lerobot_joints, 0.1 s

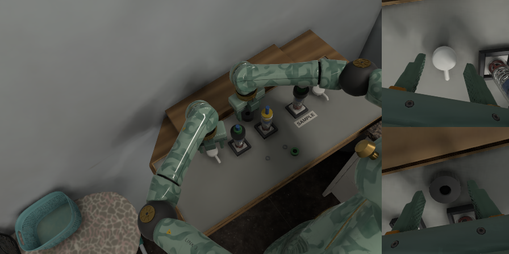R joints 76 6 -81 58 103 -105 -95, 548 -41 51, -1 -1 -100, 0 -100 1, 64. L joints 75 28 -80 87 107 -109 -108, 502 138 71, 0 0 -100, -34 -94 0, 58. Torso joints 378. Base. Camera 113 248 978, 48 -9 -87, -50 -84 -19
{"right_j1.pos": 75.8, "right_j2.pos": 6.1, "right_j3.pos": -80.6, "right_j4.pos": 58.3, "right_j5.pos": 103.2, "right_j6.pos": -104.9, "right_j7.pos": -95.3, "right_grip.pos": 58, "left_j1.pos": 74.7, "left_j2.pos": 28.4, "left_j3.pos": -80.0, "left_j4.pos": 87.4, "left_j5.pos": 106.8, "left_j6.pos": -108.5, "left_j7.pos": -107.8, "left_grip.pos": 53, "t1.pos": 378.4, "forward.pos": 0.0, "left.pos": 0.0, "turn_left.pos": 0.0}

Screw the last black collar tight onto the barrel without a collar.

{"right_j1.pos": 74.6, "right_j2.pos": 5.4, "right_j3.pos": -80.6, "right_j4.pos": 56.7, "right_j5.pos": 101.3, "right_j6.pos": -103.1, "right_j7.pos": -97.0, "right_grip.pos": 58, "left_j1.pos": 74.7, "left_j2.pos": 28.4, "left_j3.pos": -80.0, "left_j4.pos": 87.4, "left_j5.pos": 106.8, "left_j6.pos": -108.5, "left_j7.pos": -107.7, "left_grip.pos": 53, "t1.pos": 378.4, "forward.pos": 0.0, "left.pos": 0.0, "turn_left.pos": 0.0}
